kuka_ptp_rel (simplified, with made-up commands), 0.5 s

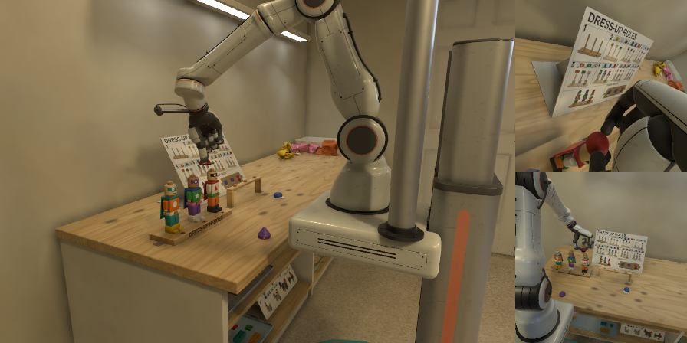R joints -10 14 110 -63 69 68, 588 -38 195, -18 -9 -98, 56 -83 -2, 16, tips 25 40 155, 25 92 156, 9 64 89, -15 61 79, -32 60 72. Torso joints 491. Base. Camera -113 870 415, 47 -86 -21, -88 -48 0

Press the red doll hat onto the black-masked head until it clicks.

PTP_REL {A1 0.66, A2 -0.44, A3 2.18, A4 -1.34, A5 0.81, A6 4.40}
GRIP(1.0)
